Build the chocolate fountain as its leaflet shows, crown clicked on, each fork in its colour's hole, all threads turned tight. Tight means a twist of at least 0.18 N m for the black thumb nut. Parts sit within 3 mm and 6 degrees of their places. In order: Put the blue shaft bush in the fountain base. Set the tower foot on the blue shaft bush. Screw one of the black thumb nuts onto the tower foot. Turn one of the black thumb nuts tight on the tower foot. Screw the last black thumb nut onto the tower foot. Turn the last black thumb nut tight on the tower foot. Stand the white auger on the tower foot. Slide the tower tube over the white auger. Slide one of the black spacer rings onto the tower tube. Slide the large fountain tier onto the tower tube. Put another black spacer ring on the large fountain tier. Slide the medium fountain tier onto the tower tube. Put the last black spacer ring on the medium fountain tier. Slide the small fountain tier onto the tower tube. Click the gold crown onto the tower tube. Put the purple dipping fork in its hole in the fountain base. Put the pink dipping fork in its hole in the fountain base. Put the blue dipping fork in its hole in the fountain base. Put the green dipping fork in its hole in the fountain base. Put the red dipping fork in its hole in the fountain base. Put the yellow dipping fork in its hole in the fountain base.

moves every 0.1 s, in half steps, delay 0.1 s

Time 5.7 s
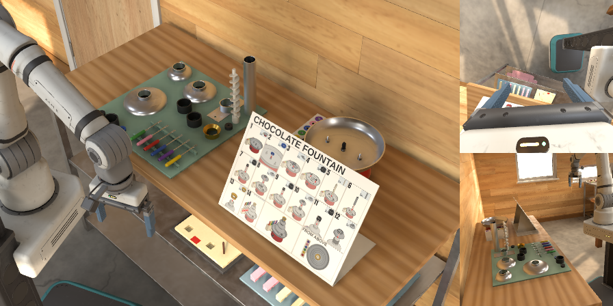C544 R434767471500600501408499538110e368677529

hold
E506501
E521503
E544505
E569508
E595511
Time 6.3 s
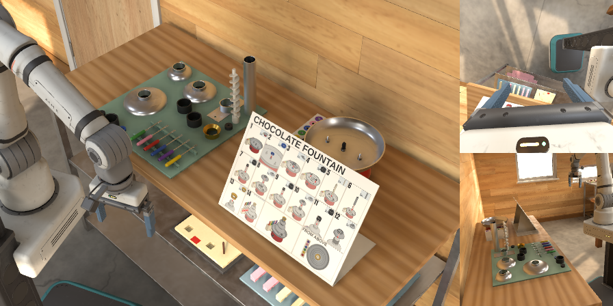C544 R434767471500600501408499538110e368677529

E619514
E639517
E655519
E667521
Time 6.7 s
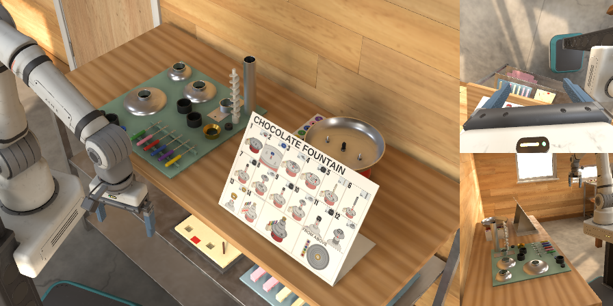C544 R434767471500600501408499538110e368677529

E674521
E676521
E673521
E666520
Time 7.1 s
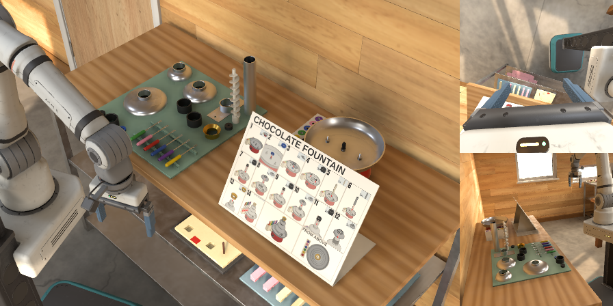C544 R434767471500600501408499538110e368677529

E653519
E636517
E616514
E592511
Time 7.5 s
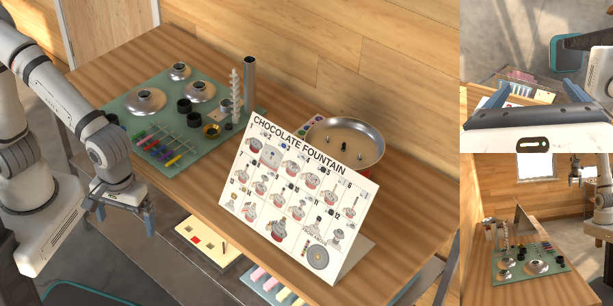C544 R434767471500600501408499538110e368677529

E565508
E537505
hold
hold
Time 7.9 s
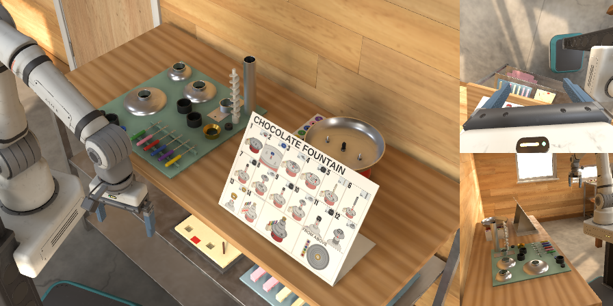C544 R434767471500600501408499538110e368677529

hold
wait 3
E499499
E488498
E466494
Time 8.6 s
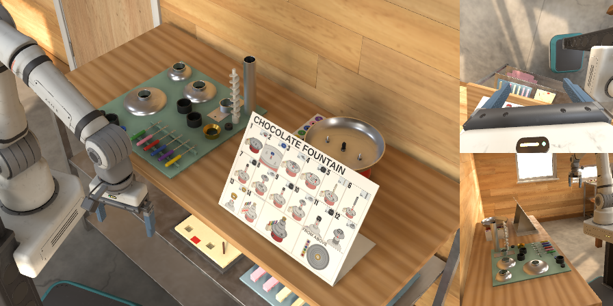C544 R434767471500600501408499538110e368677529

E437490
E407485
E380481
E359478
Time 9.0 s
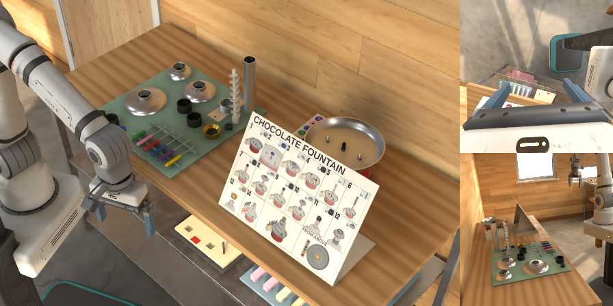C544 R434767471500600501408499538110e368677529

E344476
E337474
E337474
E344475
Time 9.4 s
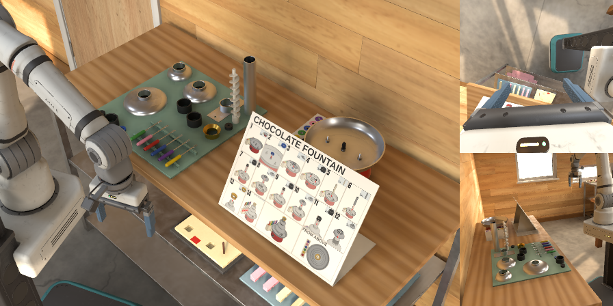C544 R434767471500600501408499538110e368677529

E359478
E380481
E406485
E437490
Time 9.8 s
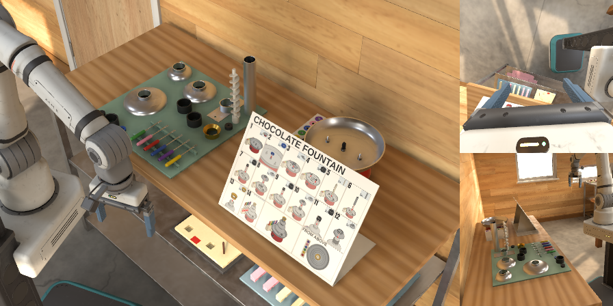C544 R434767471500600501408499538110e368677529

hold
hold
hold
hold
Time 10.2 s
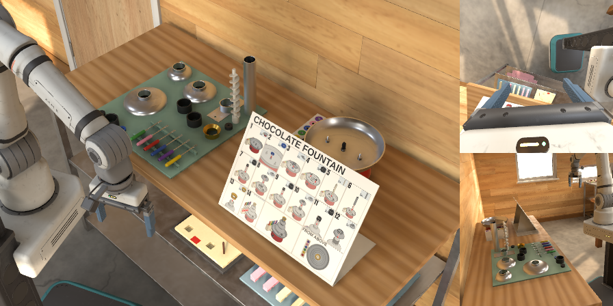C544 R434767471500600501408499538110e368677529

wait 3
B500500502
B500500507
B500500516
B500500528
R501500502 B500500539
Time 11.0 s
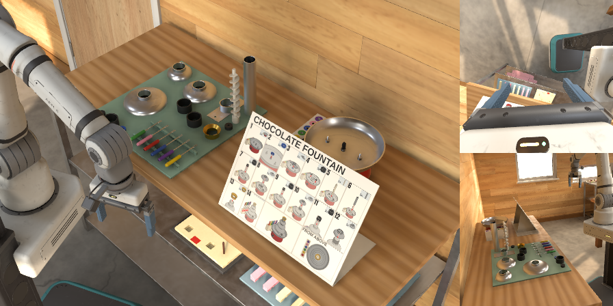C544 R434767472500600501407499537110e368677529

B500499550
R501500502 B500499560
B499498570
B500498579
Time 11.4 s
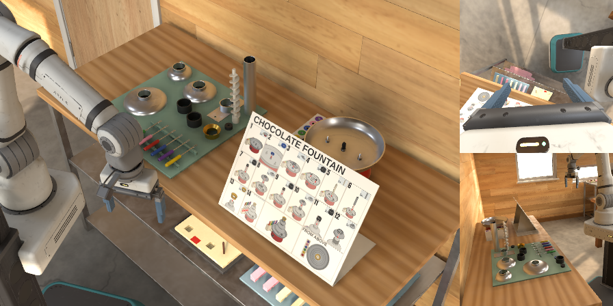C544 R439767482500600501404499528110e368677531

B500497588
B499496595
R502500502 B498494601
B500495607
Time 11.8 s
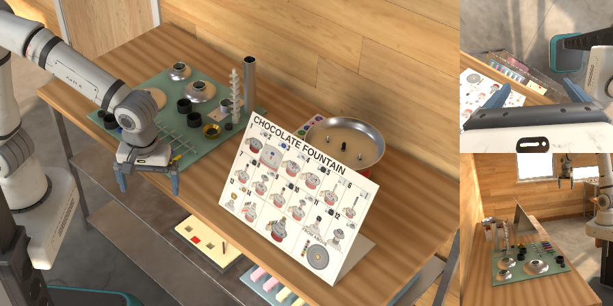C544 R445767499500600500401499511110e366677535

B501493611
B499489608
B498488609
B501491608
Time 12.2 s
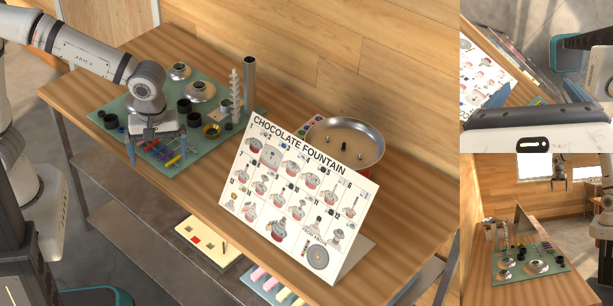C544 R447766522500600500401500489110e363677540

B500488607
B498482597
B501486592
B504487591
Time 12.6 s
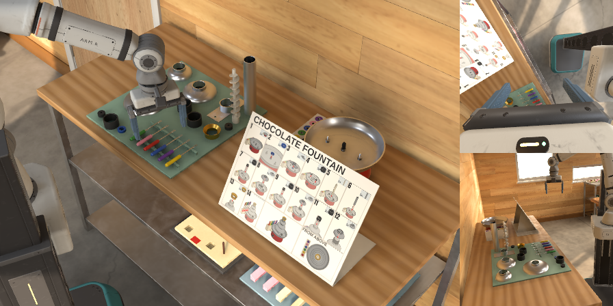C544 R446766548500600500407500463110e359677543

B501481580
R516506496 B502480574
B504483568
B503480564
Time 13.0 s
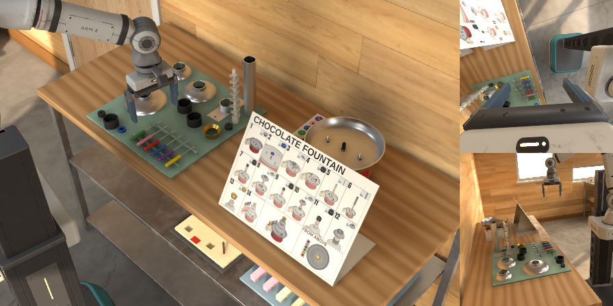C544 R440768570498600500419499442110e355677545

B502477553
B504479543
R493496499 B504479539
B504477530
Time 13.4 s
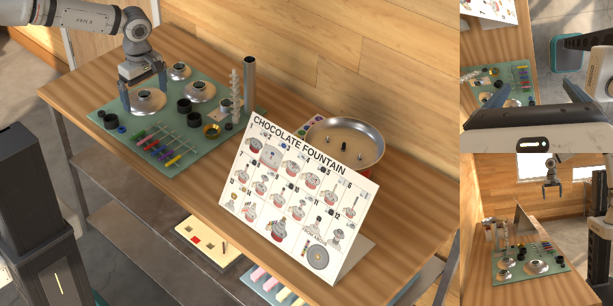C544 R432767582499600500428499431110e352677545

B503476522
R501502499 B501477516
B497476507
B492476494
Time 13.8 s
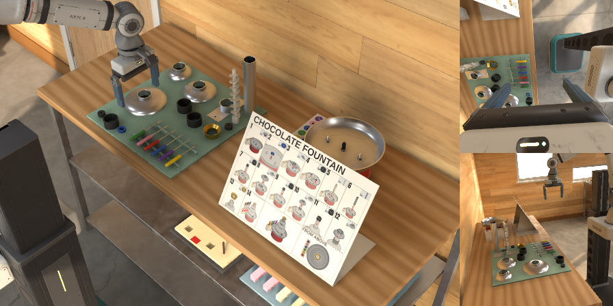C544 R428767586499600500431499427110e351677546

B487476481
B481477465
B476478451
R504500496 B471479437
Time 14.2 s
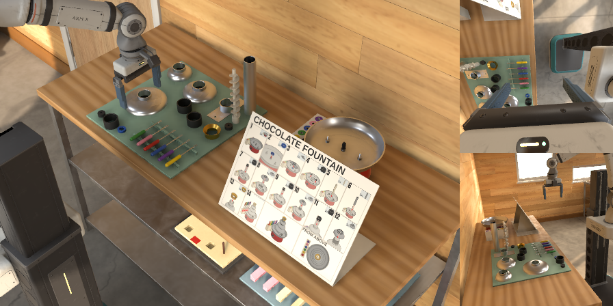C544 R431767584499600500432499426110e355677542

B467480426
B463482417
B460484410
B456486403
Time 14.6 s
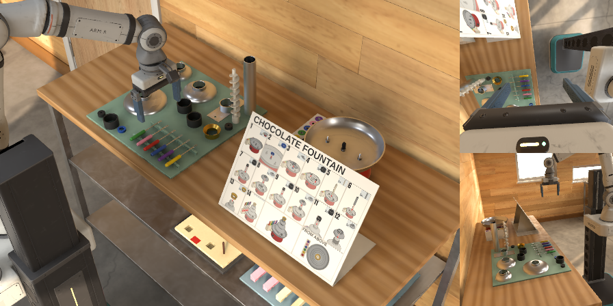C544 R446767567499600500426499432110e366677532

B453489398
R501500496 B451492392
R501500496500502500500 B451494389
R500500500 B451497388
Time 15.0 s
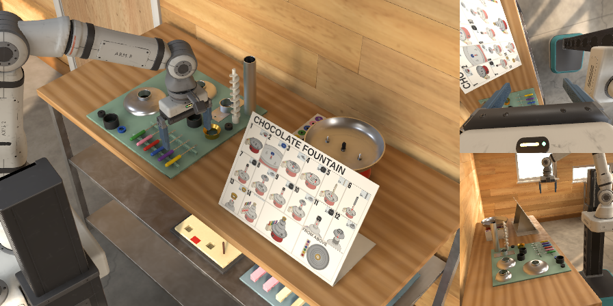C544 R466767537499600500417499444110e382677515

B449501388
B449504390
B450506395
B451509401
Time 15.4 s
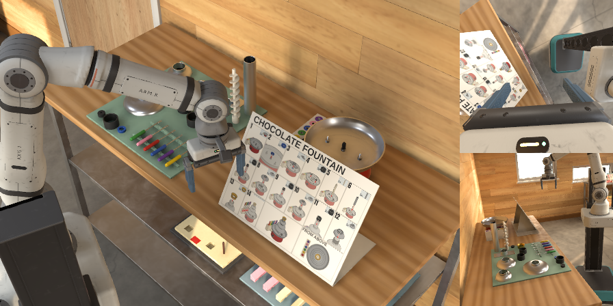C544 R484767498499600500407499462110e397677493

R497500501 B450513416
B453513426
B456514437
R503502507 B457518458
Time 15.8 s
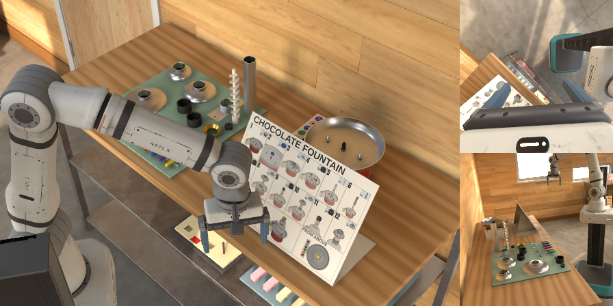C544 R493767451500600501401500487110e408677468

R492496495 B461519463
R500500504500498500500 B466519466
B468521476
B473522479
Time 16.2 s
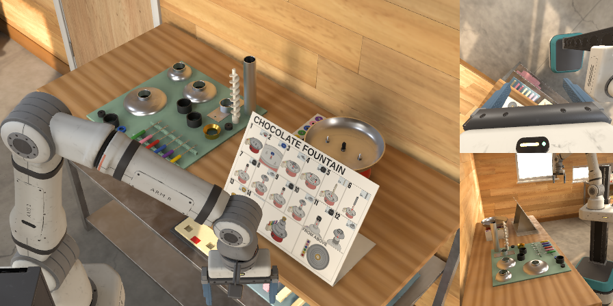C544 R495767420499600501400499500110e412677448

R498498500 B479522483
B484523491
R500500504 B488524500
B494524505
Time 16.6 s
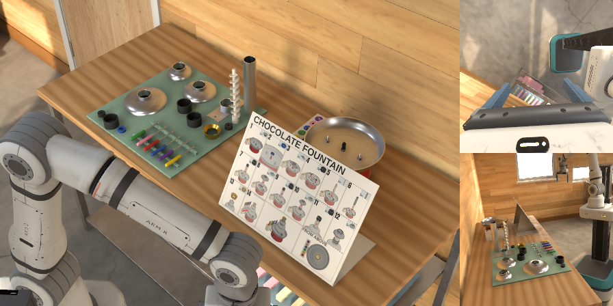C544 R494767402499600501400499508110e414677436

hold
hold
hold
hold
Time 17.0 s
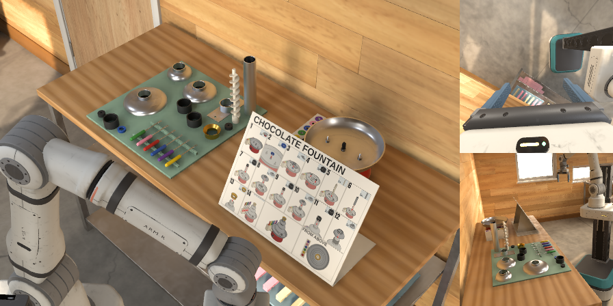C544 R493767401499600501400499508110e413677435

hold
hold
hold
hold
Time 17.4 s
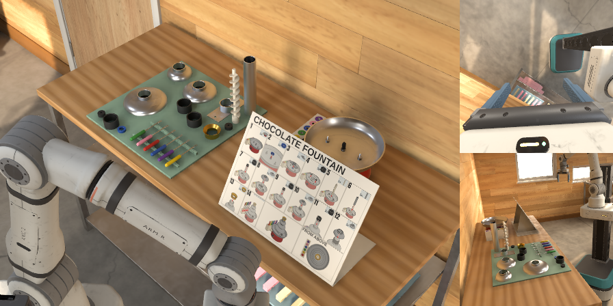C544 R493767401499600501400499507110e413677435

B501500499
B505500493
B512500481
B519499465
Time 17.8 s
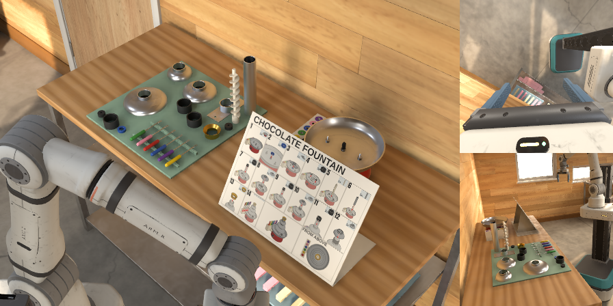C544 R493767402499600501400499507110e413677435

R500500502 B526498444
B533498427
R500500498 B540497411
R500500500 B545496398
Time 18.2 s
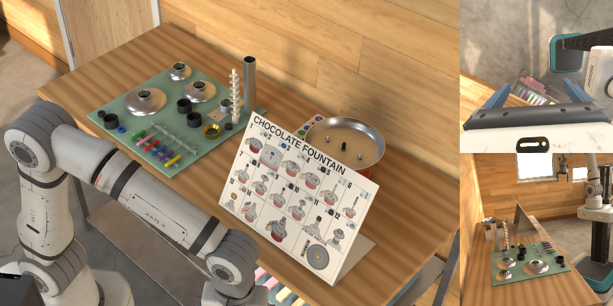C544 R493767404499600501401499516110e415677444

B548496389
B549496380
R498500499500502500500 B551495376
B551494375
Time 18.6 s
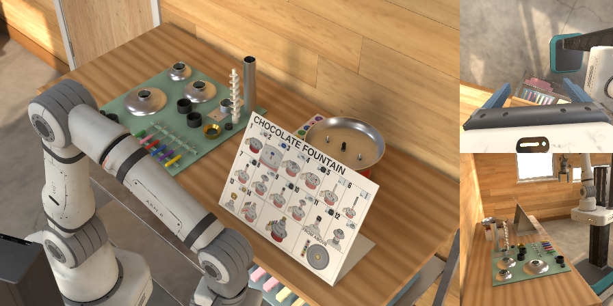C544 R489767405500600501407499536110e422677459

B548496381
B544496385
B542493392
R509502499 B536494405
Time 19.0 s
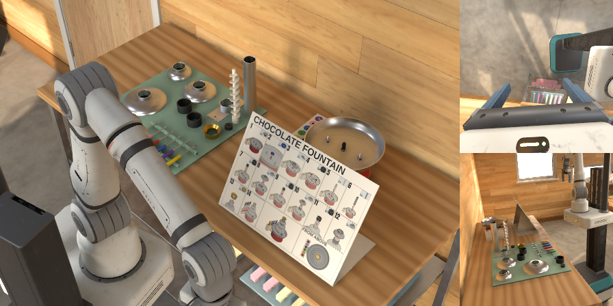C544 R483767403500600501418500557110e431677472

R503500500 B528498422
B522495438
R506502500500498500500 B515494459
R508502500 B505496476
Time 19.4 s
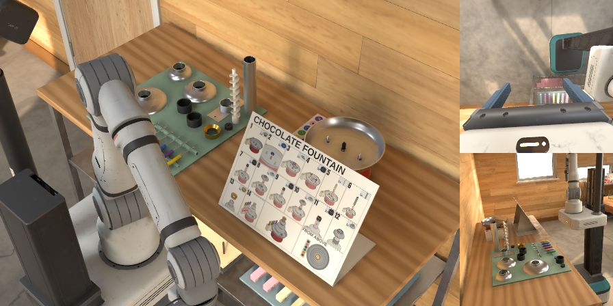C544 R479767402500600501428499570110e438677478

hold
R499500499
hold
hold
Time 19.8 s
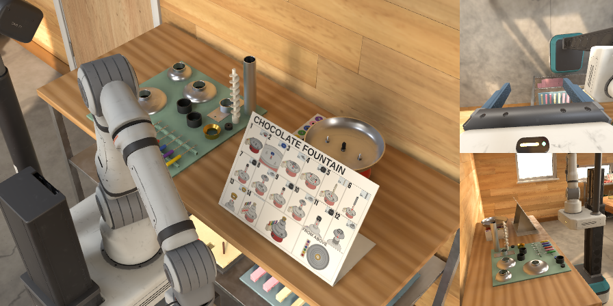C544 R477767400500600501429499571110e438677479

hold
hold
hold
hold
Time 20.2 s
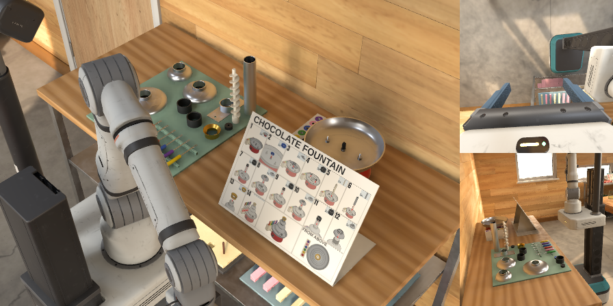C544 R477767401500600501429499571110e438677479

hold
R499500510 B500500500
R497498523
R491496542
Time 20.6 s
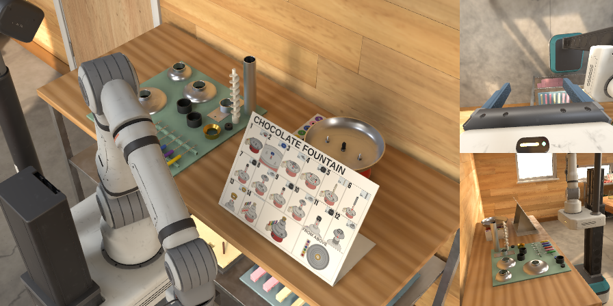C544 R476767402500600501429499571110e438676479

R487496561
R487494578499500499500
R486492588
R483492590500504500500
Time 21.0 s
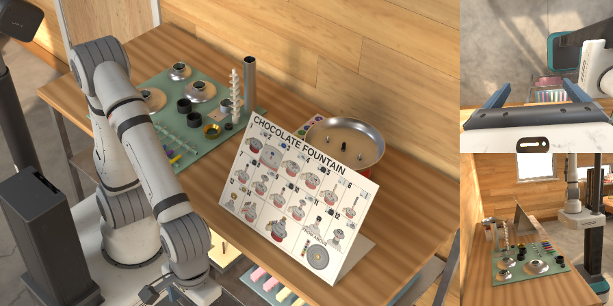C544 R474766414500600500429500571110e433675491

R484490589501506501500
R486490590503510500500
R486490590501512499500
R484488592500514500500
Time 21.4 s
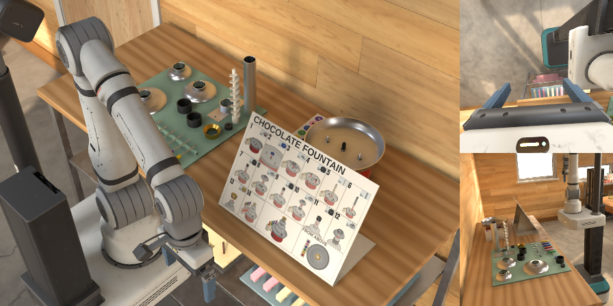C544 R470764436500600500434500575110e423675508

R486488590500516500500
R486490590503516500500
R486490590503516500460
R486488590501516499460
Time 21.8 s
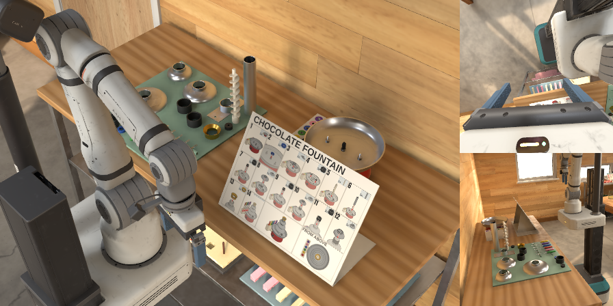C544 R466762456500600500443500582110e409679522

R484488592501516499460
R484488592503516500460
R486490590501516501460
R490492575501514501460
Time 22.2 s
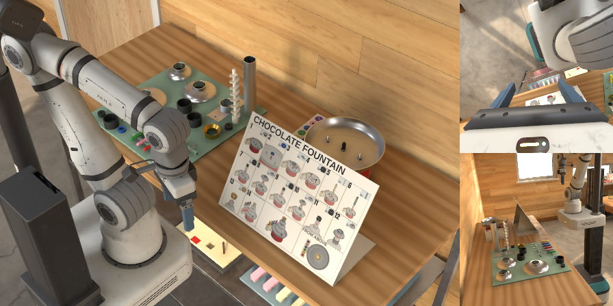C544 R462760476500600500453501589085e389687528

R494494540503506500464
R500498511503502500500
hold
hold
